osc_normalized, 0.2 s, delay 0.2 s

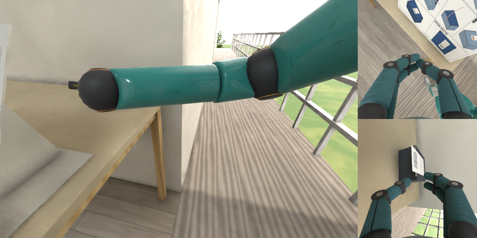R 634 -244 900, 86 -41 -30, 18 -31 93, 26, tips 0 -22 145, 12 21 147, -12 21 146. L 447 236 1010, 45 -13 -89, -26 -97 1, 0, tips 0 6 145, 12 -3 146, -12 -4 146. Base. Head -46 30. Camera 171 -65 1054, 60 -62 -50, -72 -70 0

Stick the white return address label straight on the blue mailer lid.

[0.131, 0.012, -0.075, -0.059, 0.020, -0.167, 0.58, 0.000, 0.000, 0.000, 0.000, 0.000, 0.000, 0.000, 0.000, 0.000, 0.000, 0.000, 0.000, 0.000, 0.000, 0.000, 1.00, 0.000, 0.000, 0.000, 0.000, 0.000, 0.000, 0.000, 0.000, 0.000, 0.000, 0.000, 0.000, 0.000, 0.000]
